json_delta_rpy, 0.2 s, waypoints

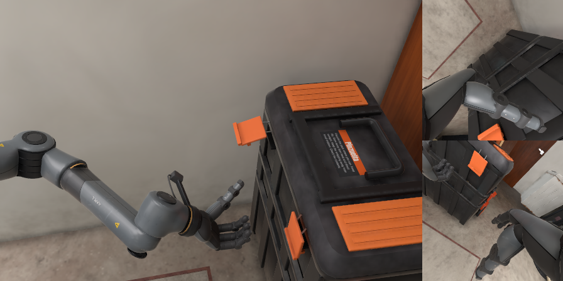R 592 -132 503, 0 0 -100, 100 0 0, 96, tips 17 -13 122, 29 106 124, 6 107 125, -18 107 121. L 772 151 471, 100 -6 1, -1 0 100, 48, tips 72 25 103, 23 -38 109, 6 -41 109, -12 -40 108. Camera 587 -332 1268, 14 68 -72, 98 -19 1

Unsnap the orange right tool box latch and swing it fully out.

{"right": {"position": {"x": 0.0, "y": -0.1, "z": 0.0}}, "left": {"position": {"x": 19.3, "y": -37.4, "z": -17.0}, "rotation": {"roll": 0.1, "pitch": -4.6, "yaw": 0.0}, "thumb": {"thumb_x": 0.1, "thumb_y": -0.1, "thumb_z": 0.0}, "index": {"index_x": -0.1, "index_y": -0.5, "index_z": 0.2}, "middle": {"middle_x": 0.0, "middle_y": -0.2, "middle_z": -0.2}, "ring": {"ring_x": -0.1, "ring_y": 0.1, "ring_z": 0.0}}}
